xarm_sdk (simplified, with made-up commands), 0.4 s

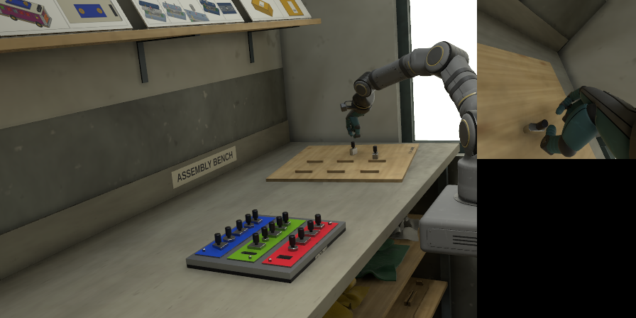R 530 -399 66, 2 -1 -100, 64 -76 2, 13, tips 14 22 90, 14 57 91, 6 37 62. Base. Camera -134 1381 433, 52 -83 -21, -85 -51 -10
arm.set_servo_cartesian([530.4, -399.4, 66.2, 178.7, -0.3, 40.1])
arm.set_gripper_position(133)
arm.move_thumb(14.2, 21.7, 90.2)
arm.move_index(14.4, 57.2, 91.5)
arm.move_middle(5.7, 36.6, 61.8)
base.move(0.0, 0.0, 0.0)

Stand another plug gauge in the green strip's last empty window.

arm.set_servo_cartesian([532.4, -398.0, 37.8, 178.4, 0.1, 40.1])
arm.set_gripper_position(136)
arm.move_thumb(14.3, 21.1, 90.2)
arm.move_index(14.4, 56.9, 91.5)
arm.move_middle(5.7, 36.6, 61.9)
base.move(0.0, 0.1, 0.0)
